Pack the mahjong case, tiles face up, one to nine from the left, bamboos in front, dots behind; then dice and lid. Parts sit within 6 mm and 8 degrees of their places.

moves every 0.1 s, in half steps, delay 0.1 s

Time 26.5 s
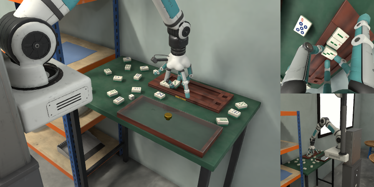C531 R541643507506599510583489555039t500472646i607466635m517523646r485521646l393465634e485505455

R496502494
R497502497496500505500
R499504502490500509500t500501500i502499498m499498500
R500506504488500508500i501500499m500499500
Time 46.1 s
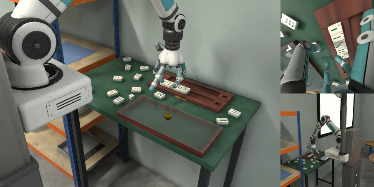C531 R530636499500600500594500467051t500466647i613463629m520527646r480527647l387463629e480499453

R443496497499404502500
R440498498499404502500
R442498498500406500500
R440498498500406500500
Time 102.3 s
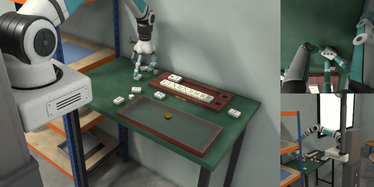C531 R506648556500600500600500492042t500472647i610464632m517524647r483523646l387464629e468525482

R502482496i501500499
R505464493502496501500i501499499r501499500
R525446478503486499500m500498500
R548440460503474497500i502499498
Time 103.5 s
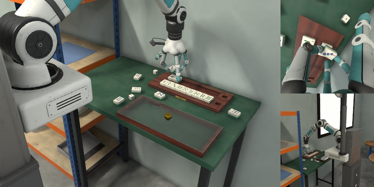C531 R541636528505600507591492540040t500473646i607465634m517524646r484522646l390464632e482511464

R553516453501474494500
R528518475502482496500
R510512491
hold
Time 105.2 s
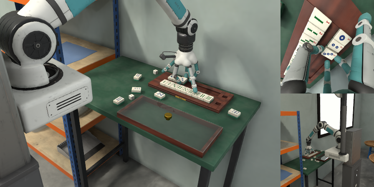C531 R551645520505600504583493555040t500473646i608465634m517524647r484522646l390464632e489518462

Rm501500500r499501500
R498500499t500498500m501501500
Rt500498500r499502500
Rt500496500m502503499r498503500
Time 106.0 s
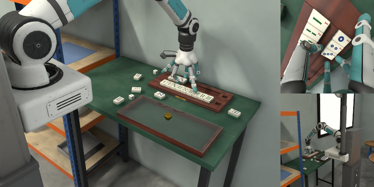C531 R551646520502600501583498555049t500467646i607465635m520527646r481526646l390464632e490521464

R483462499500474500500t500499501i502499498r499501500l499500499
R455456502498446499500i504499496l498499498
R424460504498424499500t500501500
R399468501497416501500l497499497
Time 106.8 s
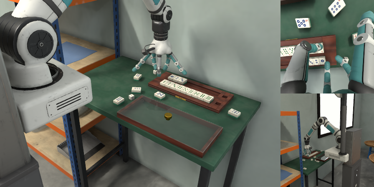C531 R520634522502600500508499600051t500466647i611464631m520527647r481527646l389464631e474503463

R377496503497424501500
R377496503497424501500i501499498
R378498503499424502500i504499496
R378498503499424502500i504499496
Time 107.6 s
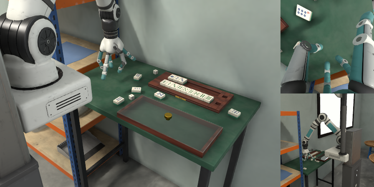C531 R467634524502600500413501549051t500466647i610465632m520527647r481527646l389464631e449491464

R378508503499420502500
R380510504499416502500
R389516504499416502500
R403524501499418502500
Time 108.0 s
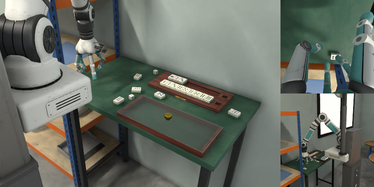C531 R441636525501600500400501490051t500466647i610465632m520527647r481527646l389464631e437490466

R430528500501432503500
R461526500501452503500
R486518498501472503500
hold
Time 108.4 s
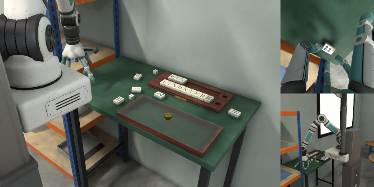C531 R428642526501600500415500448051t500466647i610465632m520527647r481527646l389464631e429493469

hold
hold
hold
R501510498500500500500
R501522498
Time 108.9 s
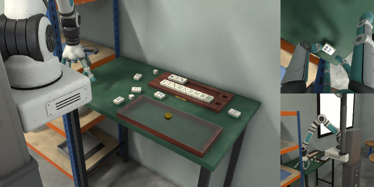C531 R428643526500600500416500446051t500466647i610465632m520527647r481527646l389464631e429494470

R501526498
R501520498t500502500i503499497m498498500r501499501
R499510497t500505500m496495500r502496501
Rt500505500r503496500
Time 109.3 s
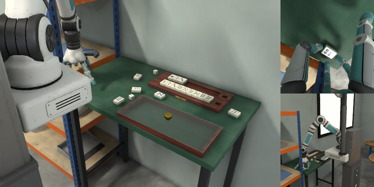C531 R428648526500600500416500446050t500467647i610465632m520527647r481527647l389464631e429497473

Rt500503500m499499500r502498500
Rt500502499i502499498m498498499r502498499l500500499
R501498498t500502499i501499499r502498499l501500500
R501494498l501500500
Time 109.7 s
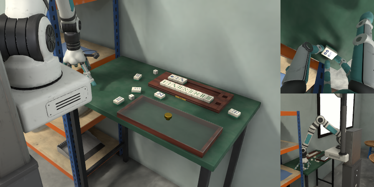C531 R428648526500600500416500446042t500471647i610465632m517523647r483524647l389464631e429497473

R501480498500504500500i500500499l499500499
R508462497500514500500r500499500
R536448494503542499500
R567440492503570499500
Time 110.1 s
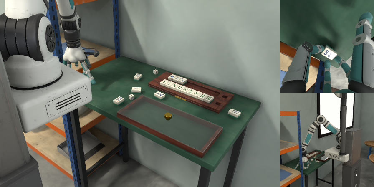C531 R429644526500600500413500450040t500472646i608465634m516523647r484522646l394465635e430495471

R599448489503584499500i503499497
R617464488503586499500m499497499
R626476488503584499500
R627484488503580499500
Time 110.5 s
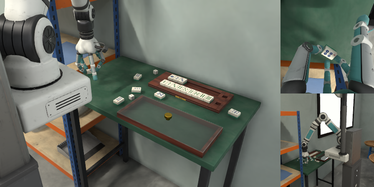C531 R448634524501600502400501505039t500472646i605466636m516523647r484522646l394466635e439489464

R627488488504578500500
R627492488504576500500
R628494486504576500500
R628496486504574500500
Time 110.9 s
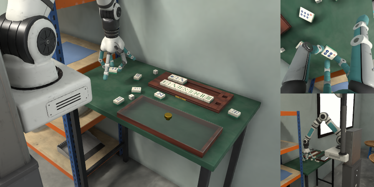C531 R475632522502600504419499559039t500472646i605466636m516523647r484522646l394466635e451489461

R626498486504574500500
R627498488504574500500
R628498486504574500500
R628498486506574501500
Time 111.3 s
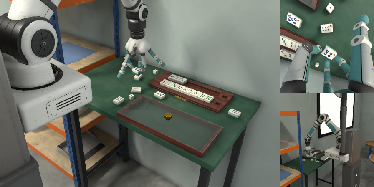C531 R502632520503600505463496593039t500472646i605466636m516523647r484522646l394466635e464493459

R628500486506576501500
R626502486505578502500
R626506488507582503500
R624512487509584504500
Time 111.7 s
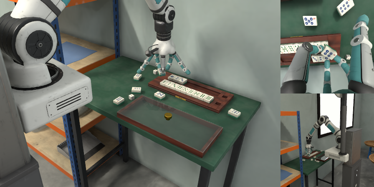C531 R530632518505600507519493598039t500472646i605466636m516523647r484522646l394466635e476500458

R612518488509586504500
R592524490507580503500
R555524494506560501500
R524522495504536500500
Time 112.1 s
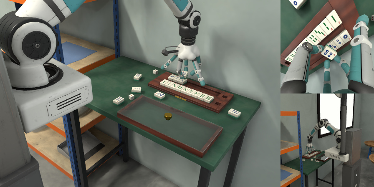C531 R554636516506599509572490568039t500472646i605466636m516523647r484522646l394466635e488511457

R505512498503516499500
hold
hold
hold
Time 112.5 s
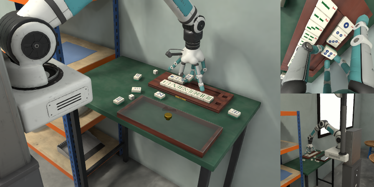C531 R557639515508599509583488555039t500472646i605466636m516523647r484522646l394466635e490514458

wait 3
R496496498
hold
R499498497
hold
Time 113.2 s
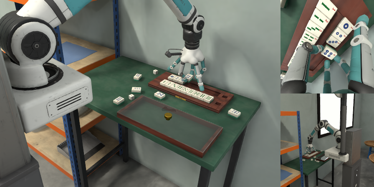C531 R557639516508599510582488555039t500472646i605466636m516523647r484522646l394466635e490514458

R501500498
R501508498
R499518497502498501500
R499520497
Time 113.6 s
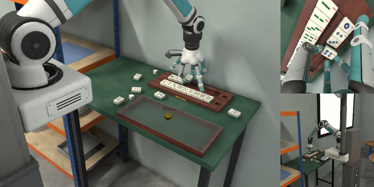C531 R557641516508599510582488555039t500472646i605466636m516523647r484522646l394466635e490515458

R499516497
R499508497
R495502496499500502500
R496500498493500506500
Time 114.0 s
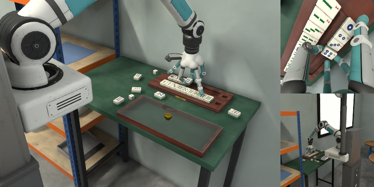C531 R557644515507599510582488556039t500472646i605466636m516523647r484522646l393466635e491517458

R501502503488500508500i504499497m500498500l498499498
R500506504487500510500t500501500i501500499m500499500l499500499
R498504504490500509500t500499500i499500500m501500500l499500500
Ri499500501r499501500
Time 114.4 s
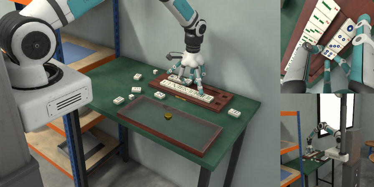C531 R556645516501600502583498556040t500472646i606466635m516523647r484522646l395466636e493521461

Rt500498500i497501502m501501500
Rr499502500l500499500
Rt500497500i498501502m502503500r498503500l502500502
Rr498503500l501500501
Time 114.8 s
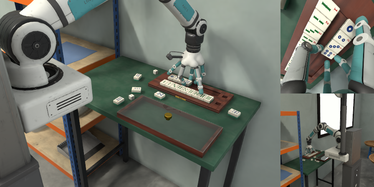C531 R556645516500600501582499557043t500470646i603467638m518524647r483523646l393465635e493523461

Rt500498500i503499498m502503499r498503500l498499498
Ri507498494l495498495
R500486500500504500500t500499500i506498495r499502500l495499496
R498472499500512500500t500501500i507497493m499499500r500499500l493498494
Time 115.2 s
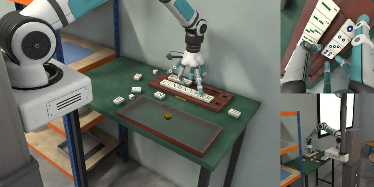C531 R556645516500600501583499556049t500467646i607466635m520527646r481526646l394465635e493523461

R491466492500538500500t500505500m498497500r502497500
R479472484500566500500
R468478477500584500500t500501500i504499497m499499500r501499500
R461486474501590503500t500501500i503500498m499498500r501499500l501500501
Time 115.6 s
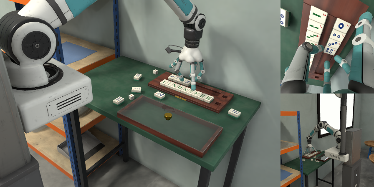C531 R553639514501600501597499525043t500471646i609464633m518525646r482524646l387464629e491518460

R458492471501590503500i504499497l500500499
R455494469499590502500i501500499m500499500l501500501
R453496468500590500500t500502500i499500500m499500500l501500501
R452498466500592500500t500500501i501500499m499500500l497499497
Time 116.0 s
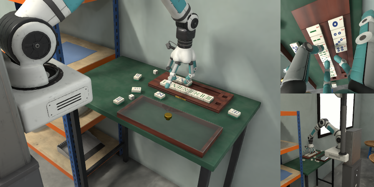C531 R544638508500600501591500459041t500472646i612464630m517523646r483523646l390464631e487509457

R452498466499592502500t500499500l498499498
R453498468499590502500t500499500m500499500
R453498468500590500500l498500498
R454500466500590500500l499500499
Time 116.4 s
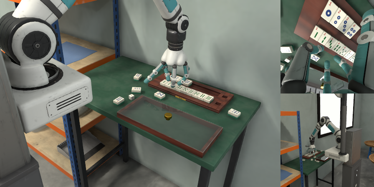C531 R534638502500600500546500411041t500472647i613464629m517523646r483523646l388463630e482502454

R455502467499592502500
R456506470499592502500l498499498
R461510474500588500500
R468514477500582500500
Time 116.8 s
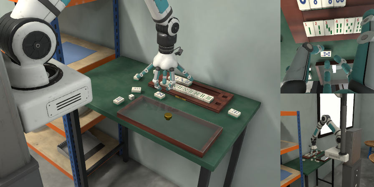C531 R525639495500600500481500402041t500472647i613464629m517523646r483523646l388464630e478497452

R480516485500562500500l499500499
R491514492500540500500
R497508497500520500500
R499502497
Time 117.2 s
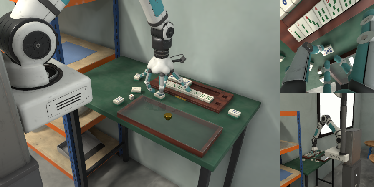C531 R521642493500600500443500418041t500472647i613464629m517523646r483523646l388464630e478496452

hold
hold
R499512497
R499524497502502501500
R500526500
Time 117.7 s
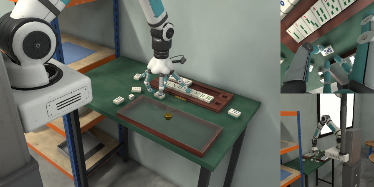C531 R521643493500600500443500418041t500472647i613464629m517523646r483523646l389464630e478497453

R500518500500500500500t500502500m499499500
R499510497t500505500m497497500r502497500
Rt500505500m497497500
Rt500505500m497496500r503497500
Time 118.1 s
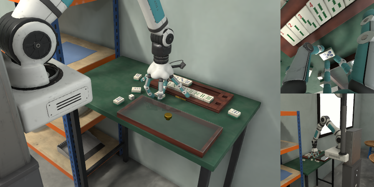C531 R521648493500600500442500418038t500474647i613464629m516522646r483523646l389464630e480500454

Rm498496500r503497500
Rt500501500m500499500r503497500
Rt500503498i498500502m499498498r501499499l500500499
Rt500504498i495501505l502501502
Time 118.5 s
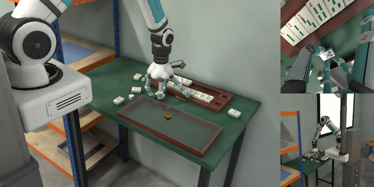C531 R521648493500600500442500418031t500477647i613464629m514520647r487519646l389464630e480500454

R501496498t500505498i494502505m497496498r500499499l503501502
R501482498500496500500t500504499i496501503l502501501
R498468499500488500500i497501502l501500501
R491458505500460500500i495501503m498496499
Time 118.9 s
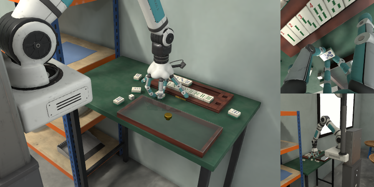C531 R521647493500600500443500418029t500479646i607465634m514520646r487519646l394466635e480499454

R484458511500434500500i495502504r501499500l498499498
R479464519500418500500
R472474523500414500500
R469482526500412500500l502501501
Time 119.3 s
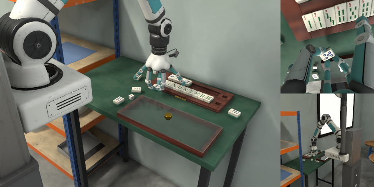C531 R518639496500600500482500402029t500479647i603467637m513520647r487519646l394465635e475494452

R468488528500412500500l503501502
R466492529499412502500l504501503
R465494530499412502500
R465496530502412501500
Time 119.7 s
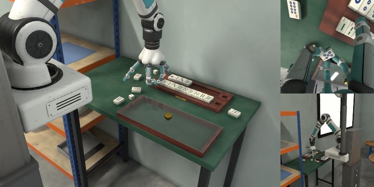C531 R511636502500600500545500411029t500479647i602467638m513520647r487519646l397466637e470493454

R465498530502412501500
R465498530500412500500
R464498532500412500500
R465500530502412501500
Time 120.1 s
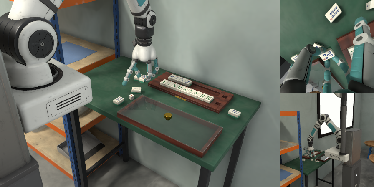C531 R504636509500600500590500457029t500479647i602467638m513520647r487519646l398467638e467493457

R466500529502412501500
R466502529500412500500
R467506529500412500500
R468510528500412500500
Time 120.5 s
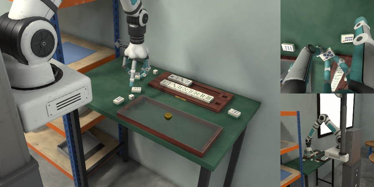C531 R496636516500600500598500521029t500479647i602467638m513520647r487519646l398467638e463494461

R470516524502414501500
R476524520502416501500
R482532516500422500500
R490534509500446500500
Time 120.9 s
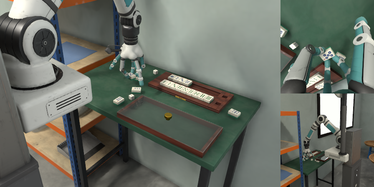C531 R490640522500600500566500575029t500479647i602467638m513520647r487519646l398467638e461497466

R495530502500472500500t500502499m499497499
R499520497500488500500t500501500m500499500r501500500
R500512496t500499500m500501500r500501500
R500506496m500501500r499501500
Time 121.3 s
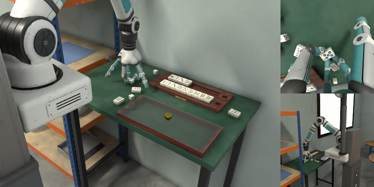C531 R489647523500600500543500590029t500478647i602467638m514520647r488519646l398467638e462501469

R501500498t500499500m501501500
Rt500499500r498501500
Rt500497500m502502500r498503500
R499498497t500495499i503499498m502503499r497503500l497499498
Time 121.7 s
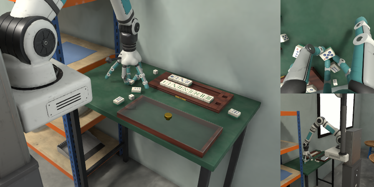C531 R489648523500600500543500590032t500477647i602467638m514521647r487520646l398467638e462502470

Rt500495500i507498495m502502500l493498495
Rt500497500i508497493m501501500l492498494
R501490498500502500500t500497500i507498494m502501500r498502501l494498494
R501476498500506500500t500495500m503504500r496504501l496499496
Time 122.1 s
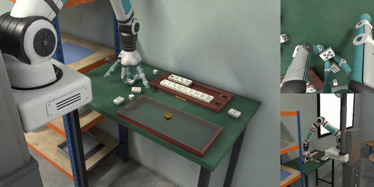C531 R489648523500600500543500590040t500472647i609465633m516523647r484523646l392465634e462502470

R500466496502524501500t500495500i502499498m503504500l497499497
R498466495502552501500i504498496r498503500
R500472496500574500500
R498482495500584500500
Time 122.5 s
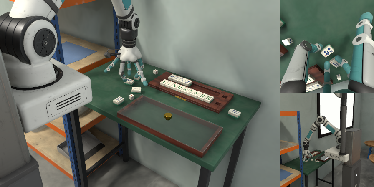C531 R489642523500600500560500580050t500467647i609465633m519527647r481526647l391464633e461498467

R498490495500586500500i503499497l496499496
R497494492500586500500
R497496492500586500500
R496498494500586500500
